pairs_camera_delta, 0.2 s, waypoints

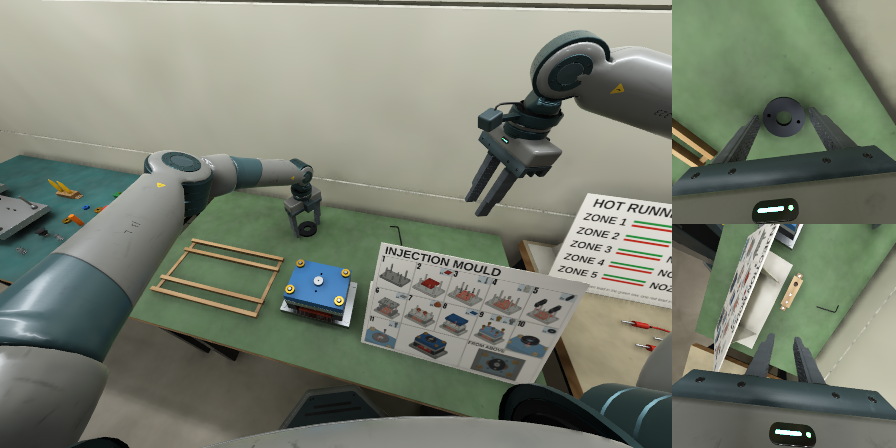R 317 -46 502, 0 67 74, -9 -74 66, 36. L -114 14 888, 0 67 74, 74 -50 45, 92. Base. Camera 1542, 0 -67 -74

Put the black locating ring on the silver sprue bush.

L: position x=+0 y=+0 z=+0 grip=-40 | base forward=+0 left=+0 turn_left=+0.0
